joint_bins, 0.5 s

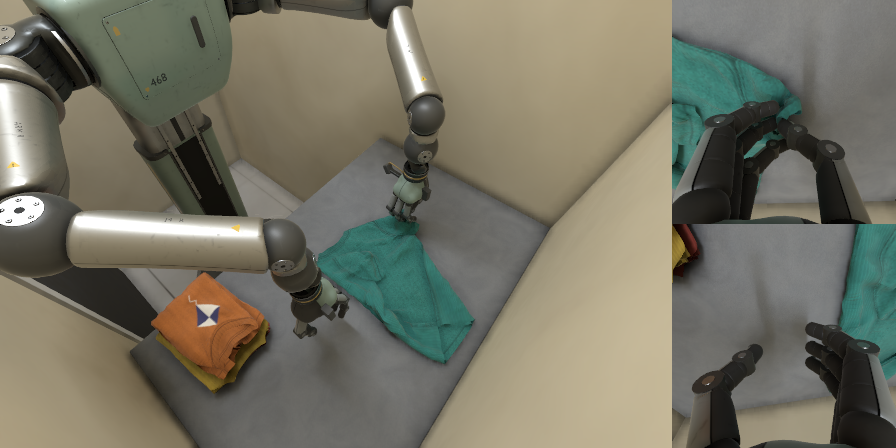R joints 86 26 -103 78 -66 -4 55, 627 -138 90, 13 8 -99, 5 100 8, 49, tips 0 -34 145, 23 33 147, 0 33 146, -23 33 147. L joints 87 34 -112 78 -63 2 32, 606 243 58, 6 -4 -100, 23 97 -3, 0, tips 0 2 143, 23 -15 144, 0 -14 148, -23 7 143. Torso joints 790. Base. Camera 805 -291 785, -37 43 -82, 77 64 -2

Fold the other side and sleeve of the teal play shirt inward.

128 128 128 128 128 128 128 100 128 128 128 128 128 128 128 128 128 128 128 128 132 129 137 143 123 120 153 0 128 128 128 128 128 128 128 128 128 128 128 128 128 128 128 128
